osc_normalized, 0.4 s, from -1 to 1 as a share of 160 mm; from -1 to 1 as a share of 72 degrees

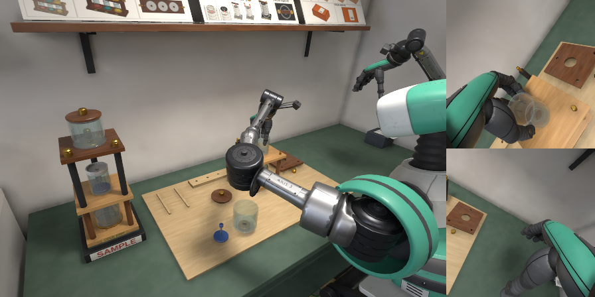R 438 -340 414, 0 0 -100, 98 -18 0, 96, tips 15 -12 123, 21 106 124, 4 106 125, -13 107 122, -28 104 102. L 626 11 219, -1 1 -100, -90 43 2, 53, tips 14 -11 124, 23 -79 125, 6 -79 125, -10 -43 56, -22 -42 51. Base. Camera -79 665 660, 74 -48 -46, -54 -84 2

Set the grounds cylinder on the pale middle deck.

[0.000, 0.000, 0.000, 0.000, 0.000, 0.000, -1.00, 0.000, 0.000, 0.000, 0.000, 0.000, 0.000, 0.000, 0.000, 0.000, 0.000, 0.000, 0.000, 0.000, 0.000, 0.000, -0.003, 0.002, -0.002, 0.000, 0.000, 0.000, -0.18, -0.004, 0.107, 0.007, 0.007, -0.063, 0.007, 0.000, -0.058, 0.014, 0.000, 0.000, 0.000, 0.000, 0.000, 0.000, 0.000, 0.000, 0.000]
